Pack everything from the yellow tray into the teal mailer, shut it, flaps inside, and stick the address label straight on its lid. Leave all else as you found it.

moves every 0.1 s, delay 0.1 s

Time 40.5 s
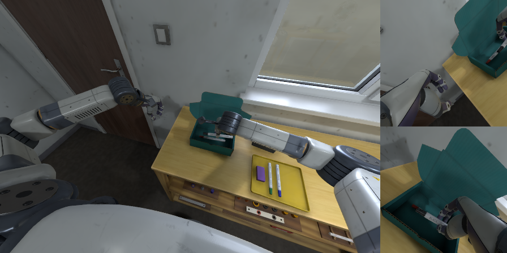C549 R531633348499600500524500597009t515533625i524556626m506557625r490543556l478542551e600582279 L455611360500600500455500410027t515474624i523433625m506432625r490460566l478461559e374570293

R491552506500505500500
R498551503
R502535505
R504515510t503518494i497490496
R505502514
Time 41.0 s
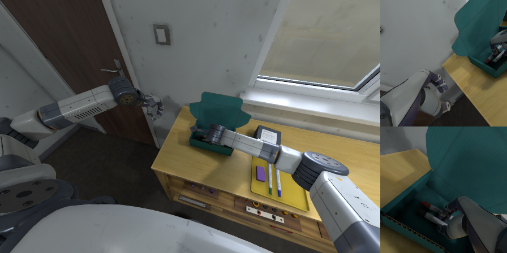C549 R527654352499600500530500595009t515533625i524556626m506557625r490543556l478542551e588593281 L455611360500600500455500410027t515474624i523433625m506432625r490460566l478461559e374570293

R505500514
R504500510
hold
hold
hold
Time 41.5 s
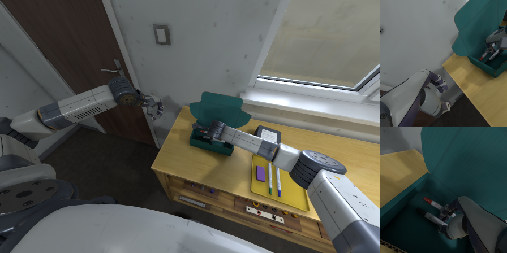C549 R529654357499600500530500595009t515533625i524556626m506557625r490543556l478542551e587593282 L455611360500600500455500410027t515474624i523433625m506432625r490460566l478461559e374570293

hold
hold
Rt502511497i499494498m500496498
R500499500t500502500i500499500m500499500
Rt500498500i500502500m500502500
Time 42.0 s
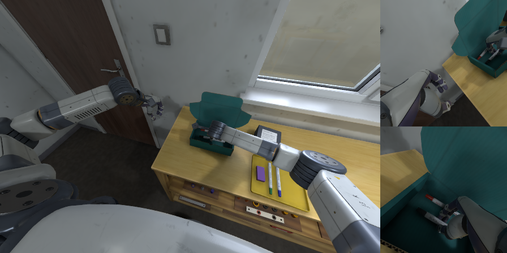C549 R529654357499600500530500595009t515533625i524556626m506557625r490543556l478542551e587593282 L455611360500600500455500410027t515474624i523433625m506432625r490460566l478461559e374570293

R500495499t500496500i500504500m500504500
R499477498t500493499i500510499m500508499r500499501l500499501e506487504
R499457496m500508500r500499502e510478506
R501446492500498500500t500498499m500505500r500498506l500499504e516474504
R506450487500495500500i500502500r500499504l501499504
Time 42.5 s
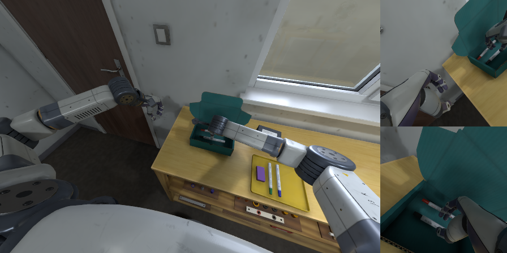C549 R529643356499600501530500595025t515525625i524566625m506565625r490542557l478541551e590588283 L455611360500600500455500410027t515474624i523433625m506432625r490460566l478461559e374570293

R517465481500489499500t500502500r500498507l501499506
R526482476500484500500i500499500r500499505
R532495472500481500500t500501500r500499505l500499504
R533499471500480500500l500500502
R532500472500480500500e541488462
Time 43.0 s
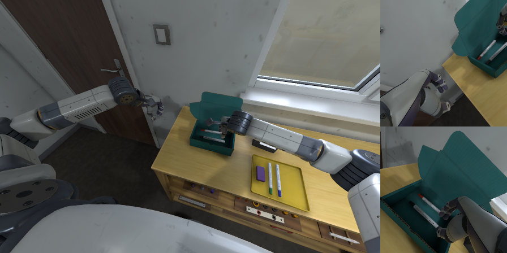C549 R539630345500600501507499600024t515527625i524566625m506566625r490540565l478539559e606581275 L455611360500600500455500410027t515474624i523433625m506432625r490460566l478461559e374570293

R531500473500481500500e537487461
R532500473500481500500e535486458
R532501472500481501500e531485457
R533502473500481501500
R532504474500481501500
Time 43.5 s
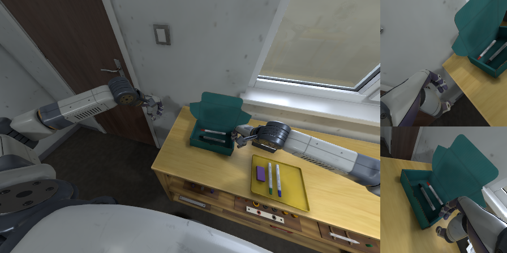C549 R555631331499600502474498596023t515527624i524566625m506566625r490540566l478539559e624574255 L455611360500600500455500410027t515474624i523433625m506432625r490460566l478461559e374570293

R532505474500480500500
R532507474500480500500
R533508475501480500500
R534510476501481501500
R534510476500481501500
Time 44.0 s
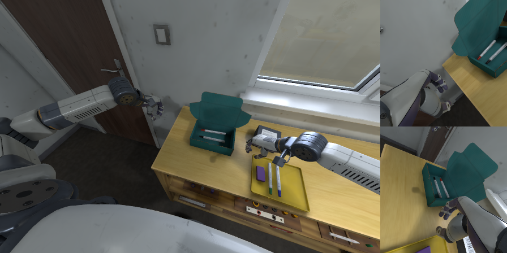C549 R571634318498600502443497582023t515527624i524566625m506566625r490540566l478539559e634568235 L455611360500600500455500410027t515474624i523433625m506432625r490460566l478461559e374570293

R533511476500480500500
R533510476500480500500
R533510476500480500500
R533511476500480500500
R532511476501480501500
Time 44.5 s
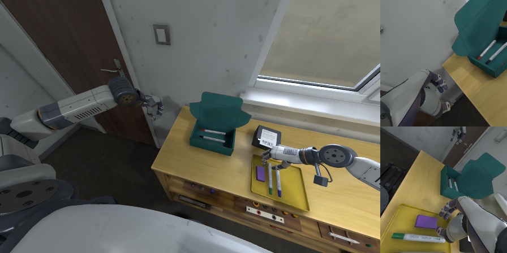C549 R588639306497600502419497559023t515527624i524566625m506566625r490540566l478539559e636566221 L455611360500600500455500410027t515474624i523433625m506432625r490460566l478461559e374570293

R533510476501480501500
R531509477500482500500
R520506486500488500500
R508503494
hold
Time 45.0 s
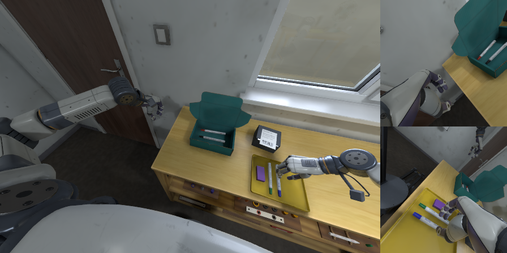C549 R601643296495600502406495535023t515527624i524566625m506566625r490540566l478539559e636566216 L455611360500600500455500410027t515474624i523433625m506432625r490460566l478461559e374570293

hold
R499514501500499500500e500501507
R499528501500498500500
R499532501
R500526500
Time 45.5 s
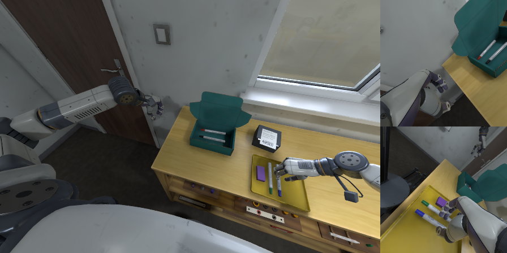C549 R601649296495600501406495533023t515527624i524566625m506566625r490540566l478539559e636566218 L455611360500600500455500410027t515474624i523433625m506432625r490460566l478461559e374570293

R500515500500499499500
hold
hold
hold
hold
